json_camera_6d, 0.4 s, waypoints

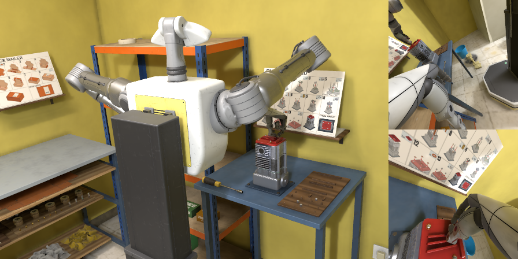R 376 29 1669, 14 97 21, 95 -19 24, 0, tips 18 40 123, 19 61 125, 7 49 68, -11 47 61. L -135 178 1748, 8 95 31, -93 -4 36, 74, tips 9 10 133, 16 -112 134, 6 -47 81, -11 -43 72. Base. Camera 817, -8 -95 -31
{"right": {"position": [0.376, 0.029, 1.669], "rotation": [-0.276, -0.170, 0.946, 0.951, -0.192, 0.243], "gripper": 0.000, "thumb": [0.018, 0.040, 0.123], "index": [0.019, 0.061, 0.125], "middle": [0.007, 0.049, 0.068], "ring": [-0.011, 0.047, 0.061]}, "left": {"position": [-0.135, 0.178, 1.748], "rotation": [-0.355, 0.320, -0.878, -0.932, -0.043, 0.361], "gripper": 0.074, "thumb": [0.009, 0.010, 0.133], "index": [0.016, -0.112, 0.134], "middle": [0.006, -0.047, 0.081], "ring": [-0.011, -0.043, 0.072]}, "base": [0.000, 0.000, 0.000]}

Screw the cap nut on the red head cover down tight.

{"right": {"position": [0.377, 0.009, 1.654], "rotation": [-0.275, -0.171, 0.946, 0.951, -0.192, 0.242], "gripper": 0.006, "thumb": [0.017, 0.035, 0.122], "index": [0.018, 0.066, 0.124], "middle": [0.007, 0.048, 0.074], "ring": [-0.011, 0.044, 0.068]}, "left": {"position": [-0.135, 0.178, 1.747], "rotation": [-0.355, 0.320, -0.878, -0.931, -0.043, 0.361], "gripper": 0.074, "thumb": [0.009, 0.010, 0.133], "index": [0.017, -0.113, 0.134], "middle": [0.006, -0.047, 0.081], "ring": [-0.011, -0.043, 0.072]}, "base": [0.000, 0.000, 0.000]}
